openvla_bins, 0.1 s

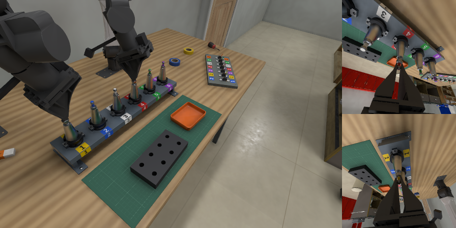R -262 4 428, 17 43 89, -80 -46 38, 9. L -123 -122 580, 34 73 59, 19 -67 72, 10. Camera 472, 9 -72 -69

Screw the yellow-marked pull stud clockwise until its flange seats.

128 128 128 124 159 157 0 128 128 128 124 159 158 0
